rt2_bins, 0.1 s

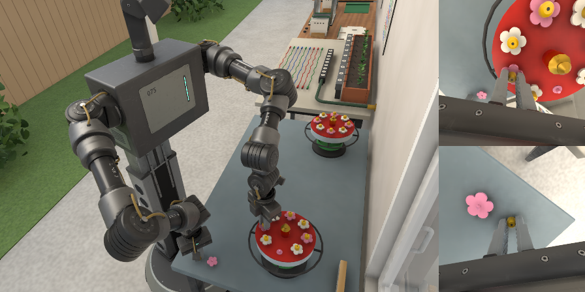R 351 -191 815, 0 0 -100, -41 -91 0, 14. L 524 -24 966, 1 0 -100, 96 -30 1, 14. Base. Camera 884 -544 1805, -56 55 -62, 75 65 -10

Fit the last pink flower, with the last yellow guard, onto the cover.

0 128 128 128 128 128 128 255 129 128 131 128 128 128 255 128 128 128
